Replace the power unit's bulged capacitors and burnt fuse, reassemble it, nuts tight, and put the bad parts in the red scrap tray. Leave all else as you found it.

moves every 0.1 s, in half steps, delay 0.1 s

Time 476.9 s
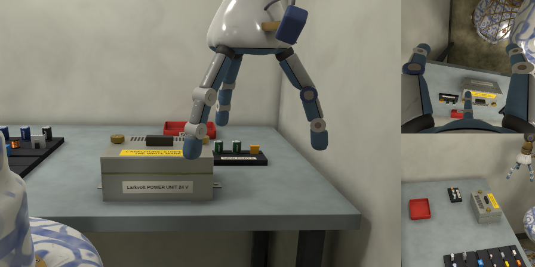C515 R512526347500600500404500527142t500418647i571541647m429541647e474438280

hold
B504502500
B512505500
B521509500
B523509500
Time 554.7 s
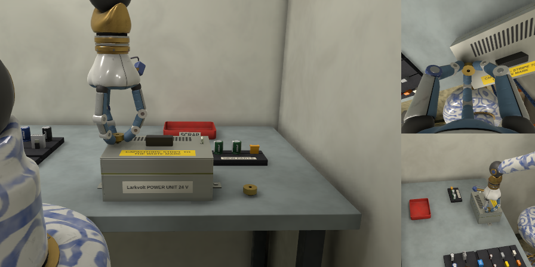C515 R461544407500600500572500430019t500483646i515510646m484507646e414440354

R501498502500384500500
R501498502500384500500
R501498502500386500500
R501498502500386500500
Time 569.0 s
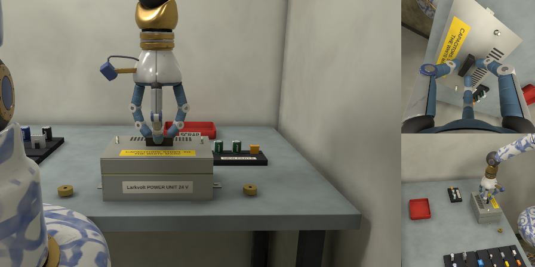C515 R480542406500600500496500600034t500475647i522512647m478513647e445432350

R500508500e493504508
hold
hold
hold
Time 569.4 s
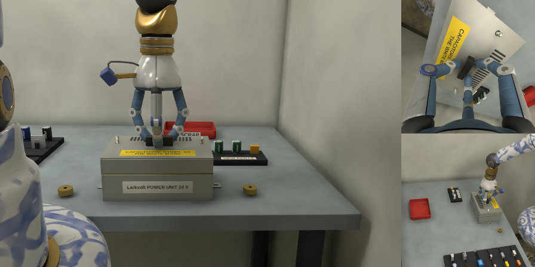C515 R480544406500600500496500600034t500475647i522512647m478513647e444433352

Rt500504500i497499500m503498500
Rt500509500i492496500m507495500
Rt500505499i496498499m504498499
Rt500506498i492495497m508496497
Rt500511494i486492492m514492492
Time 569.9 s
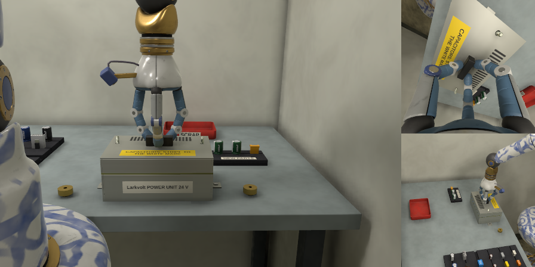C515 R480544406500600500496500600023t500481647i517510647m483510647e444433351

Rt500517492i480488488m520488488
Rt500517492i484489490m516489490
Rt500517491i492490494m508490494
Rt500518491i494490495m506490495
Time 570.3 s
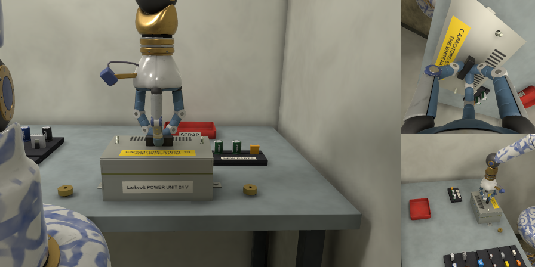C515 R480544406500600500496500600008t500483646i506507642m494507642e444433352

Ri494489495m506489495
Ri494488495
R500498500
R500496500t500517491i495487494m505488494
R500486500
R500474500i496487494m504488495
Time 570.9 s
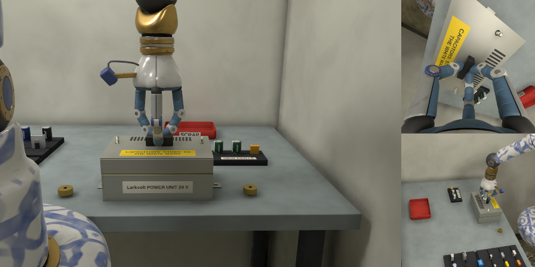C515 R480544406500600500496500600008t500483646i506507643m493507642e444433351

R499462498t500516492i489491492m511491492
R500454500
R502448499
R498450501
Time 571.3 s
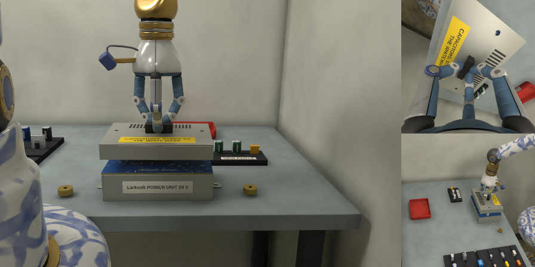C515 R480536406500600500496500600008t500482646i506507642m494507642e445431346

R484458516
R467470535
R446484555
R432494570500492500500
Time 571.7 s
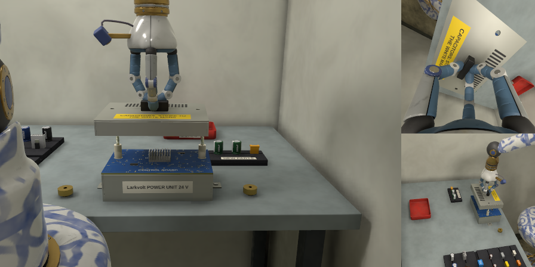C515 R477527409500600500496500600008t500482646i506507642m494507642e445430343

R426502576500460500500
R424512577501430502500
R426520576501416502500
R427528575501410502500i491490492m510490492e474532560
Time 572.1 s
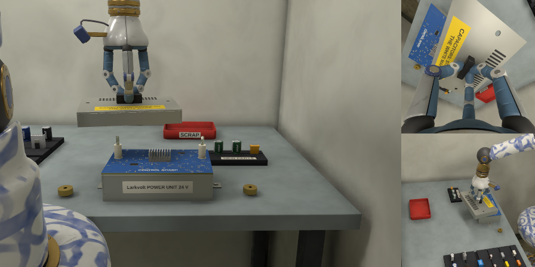C515 R461528425500600499468501595008t500482646i506507642m494507642e439434354

R431538573501410502500
R433550569503410501500
R443562562503410501500
R450574551500412500500
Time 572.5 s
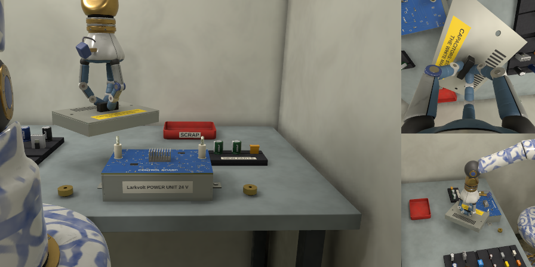C515 R446536441500600500416500555008t500482646i506507642m494507642e434442368

R467574535500424500500
R485568518503440501500
R497552506503466501500
R501534502503488501500
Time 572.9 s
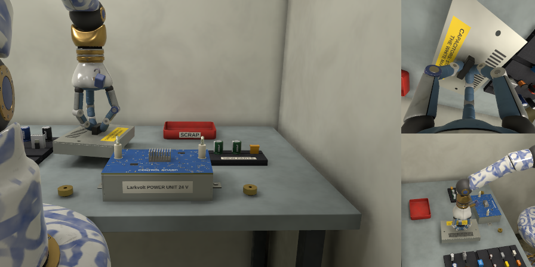C515 R438552449500600499400500501008t500482646i506507642m494507642e434450378

R500516500
hold
R502498499500500500500
hold
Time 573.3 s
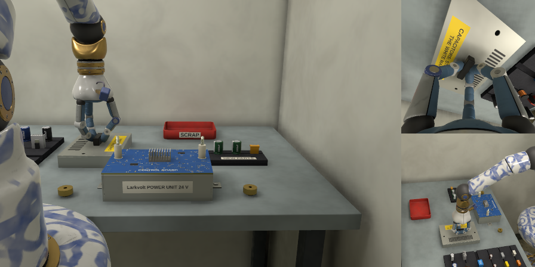C515 R438557450500600500400500496008t500482646i506507642m494507642e435452380

R502500499
R502502499
R500506500
R500498500
hold
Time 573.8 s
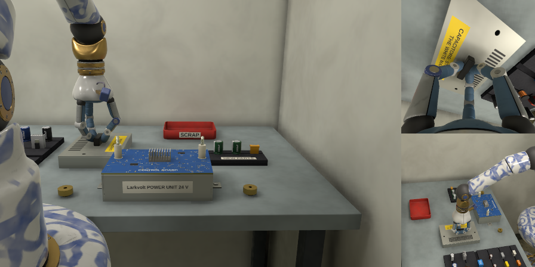C515 R438557449500600500400500496008t500483646i506507642m494507642e435452380

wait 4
R500500500t500513494i492492494m508492494
Rt500505498i497497498m503497498
Rt500499500i501500500m499500500
Rt500499500i501500500m499500500
R502500499t500498500i502500500m498501500
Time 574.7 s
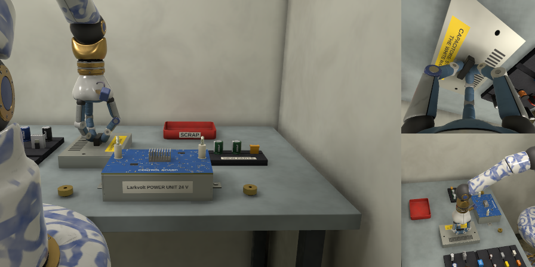C515 R438557450500600500400500496010t500481646i507508643m493508642e435452380

Rt500498500i502501500m498501500
Rt500495500i506503501m494503501
Rt500495500i511504503m490503503
Rt500497500i510503503m490503503
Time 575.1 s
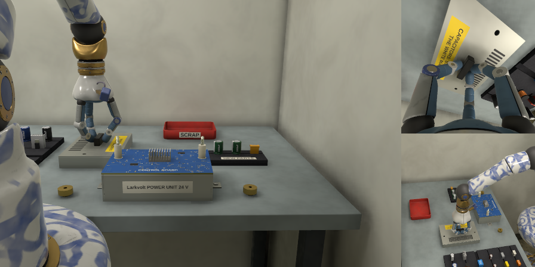C515 R438557449500600500400500496016t500478646i509509643m491509643e435452380

Ri508502502m492502502
Ri505501501m495501501
Rm497501501
R500498500i502500501
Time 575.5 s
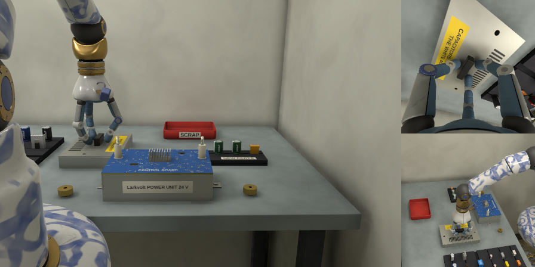C515 R438557449500600500400500496032t500475646i520512646m480512645e435452380

R500488500
R501476497
R508458486
R517444470
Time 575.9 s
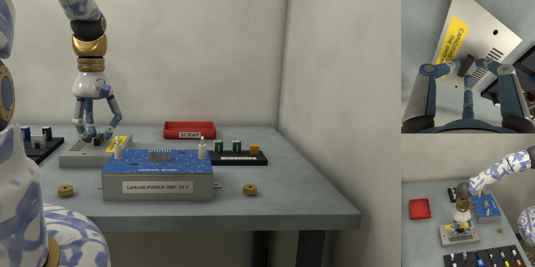C515 R438555449500600500400500496034t500475646i522512647m479513646e435451379

R528442448
R537448431
R543458421
R545468417
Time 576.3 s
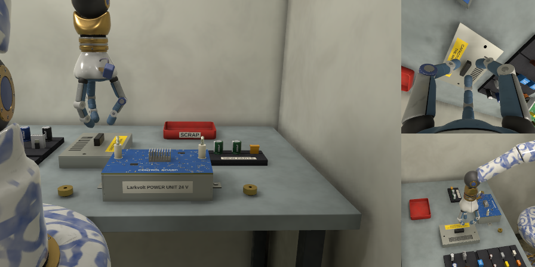C515 R444543439500600501400500496034t500475646i522512647m479513646e439441367

R546476415
R547484412
R546496415
R542508419
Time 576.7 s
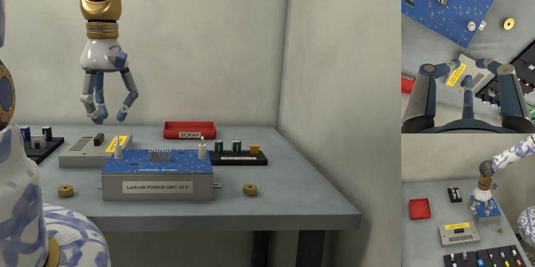C515 R454537420500600501400500496034t500475646i522512647m479513646e444432351

R531518441
R520526466
R508520486
hold
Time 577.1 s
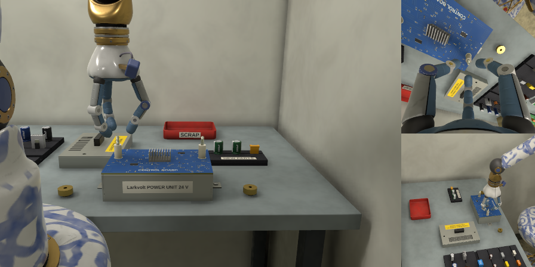C515 R461541407500600501400500496034t500475646i522512647m479513646e446430343

hold
hold
R500500500
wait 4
R500502500
hold
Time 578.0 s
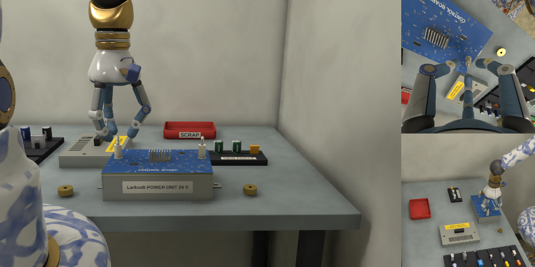C515 R461542407500600500400500496034t500475646i522512647m479513646e446430344

hold
hold
R498510501t500504500i496498500m503498500
R498520501t500504499i494497498m505497499
R501526502t500501500i498499500m501499500
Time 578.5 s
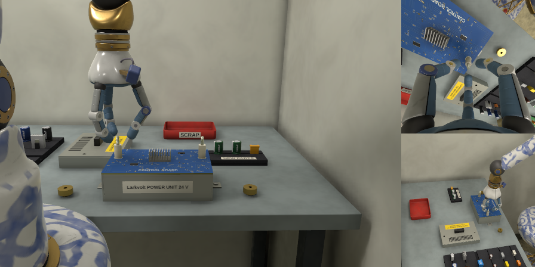C515 R461543407500600500400500496032t500476646i521512647m480512646e446430344

R500526500t500503499i496498499m503498499
R500522500t500509497i490494495m510494495
R500514500t500501500i499499500m501499500
R500506500t500505498i493496497m507496497
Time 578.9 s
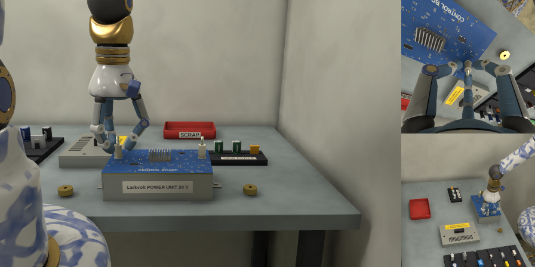C515 R461549407500600500400500496020t500481645i515509645m485509645e446431348

R500502500t500496502i506504503m494503503
hold
Rt500496502
Rt500501501i499500501m500500501
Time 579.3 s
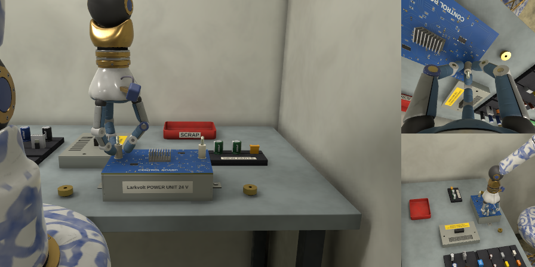C515 R461549407500600500400500496021t500481646i516509645m484509645e446432349

Rt500504500i497498500m503498500
Rt500505500i496498500m504498500
Rt500505500i496497500m504498500
Rt500505500i496498500m504498500
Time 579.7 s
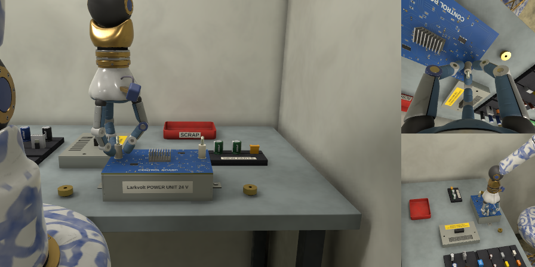C515 R461549407500600500400500496018t500483646i515509646m485509646e446432349

Rt500505500i496498500m504498500
Rt500503500i496497500m504498500
Rt500499500i500499500m502499500
Rt500504498i496497498m504498498
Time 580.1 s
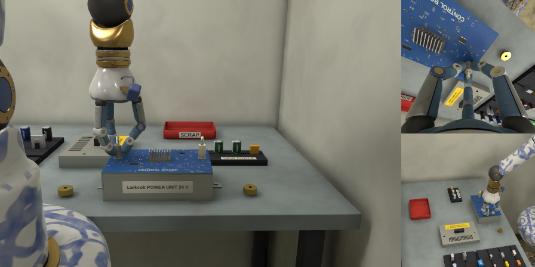C515 R461549407500600500400500496011t500487647i512507647m488507647e446432349

Rt500508496i492495495m508495495
Rt500510495i488494493m510494493
Rm510494494
hold
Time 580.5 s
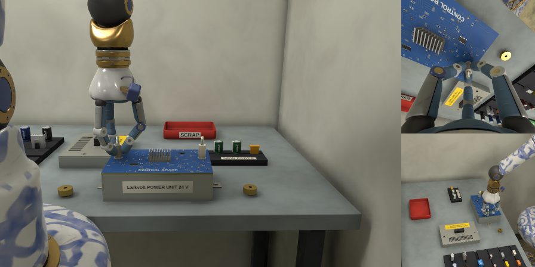C515 R461549407500600500400500496009t500488646i511506646m489506646e446432349

hold
R500496500
R500480500
R500462500
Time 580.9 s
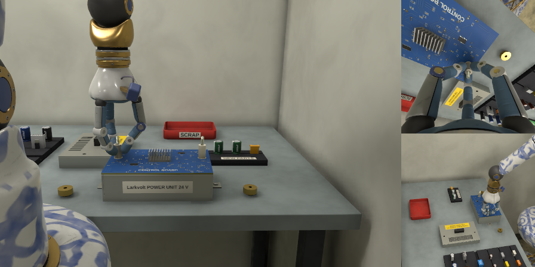C515 R461549407500600500400500496008t500488646i511507646m489506646e446432349

R500448500
R497442499
R482454501
R465478503
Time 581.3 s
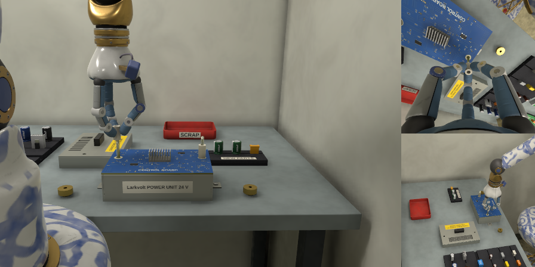C515 R461539407500600501400500496008t500488646i511507646m489506646e446429342

R442514507
R426544507498500501500
R430568507
R446582505i490493494m510496495e469520556
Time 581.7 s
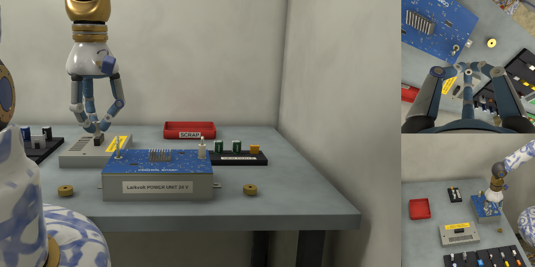C515 R449541408500600500400500496008t500488646i511507646m489506646e444430343

R469580501
R485568502
R496552500
R500536500
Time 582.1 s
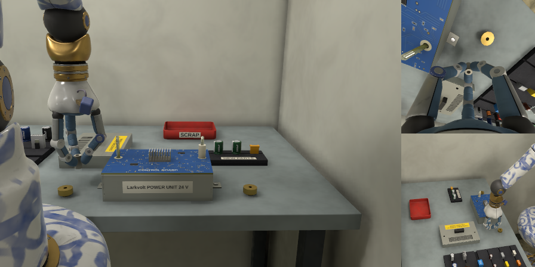C515 R441557409500600499400500496008t500488646i511506646m490506646e439434355

R502518499
hold
hold
R500498500
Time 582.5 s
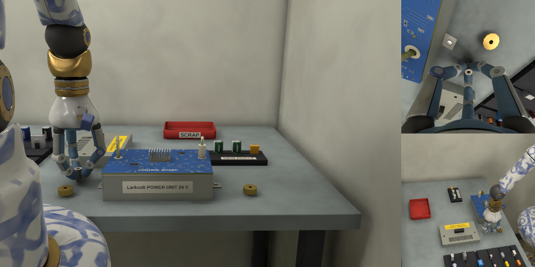C515 R441562409500600500400500496008t500488646i511506646m490506646e438436359

hold
R500504500
R500508500
R500508500
R500498500
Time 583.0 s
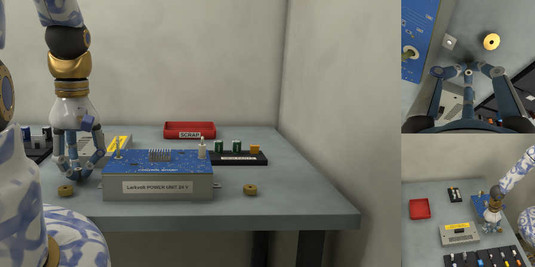C515 R441563409500600500400500496008t500489646i511506646m490506646e438436359

hold
hold
hold
hold
hold
